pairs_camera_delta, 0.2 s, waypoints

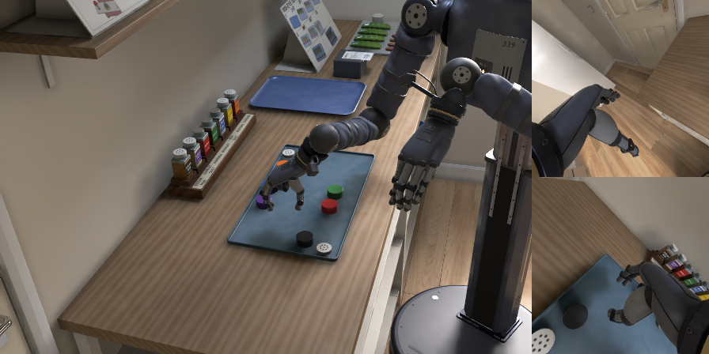R 48 74 1596, 6 84 54, -98 -4 17, 56, tips 15 11 124, 24 82 125, 6 83 125, -10 40 66, -21 39 59. L 285 19 1181, 7 84 54, 71 -42 56, 96, tips 15 12 123, 21 -106 124, 4 -106 125, -13 -107 122, -28 -104 102. Base. Camera 1882, -7 -84 -54

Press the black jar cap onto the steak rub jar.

R: position x=+29 y=+25 z=-19 rotation rx=-0.2 ry=-1.5 rz=-1.5 grip=+1 thumb thumb_x=+0 thumb_y=+0 thumb_z=+0 index index_x=+0 index_y=+0 index_z=+0 middle middle_x=+0 middle_y=+0 middle_z=+0 ring ring_x=+0 ring_y=+0 ring_z=+0 little little_x=+0 little_y=+0 little_z=+0 | L: position x=+0 y=+0 z=+0 | base forward=+0 left=+0 turn_left=+0.0
